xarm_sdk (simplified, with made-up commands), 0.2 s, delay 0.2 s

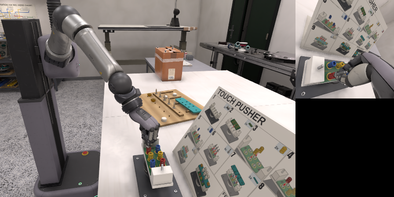R 407 -614 859, 0 0 -100, 73 -68 0, 0, tips 12 30 104, 13 46 106, 5 37 58, -8 35 51. Base. Camera 303 -1099 1220, 18 90 -39, 98 -19 2
arm.set_servo_cartesian([406.6, -614.4, 859.3, 179.9, 0.0, 46.8])
arm.set_gripper_position(0)
arm.move_thumb(12.4, 29.5, 104.5)
arm.move_index(13.5, 46.3, 105.9)
arm.move_middle(5.3, 36.6, 57.5)
arm.move_ring(-8.4, 34.8, 50.7)
base.move(0.0, 0.0, 0.0)

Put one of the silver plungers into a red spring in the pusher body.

arm.set_servo_cartesian([406.8, -614.2, 852.5, 179.9, 0.0, 46.8])
arm.move_thumb(13.1, 33.9, 103.4)
arm.move_index(13.9, 41.6, 104.6)
arm.move_middle(5.3, 36.6, 58.3)
arm.move_ring(-8.4, 34.8, 50.6)
base.move(0.1, 0.1, 0.0)
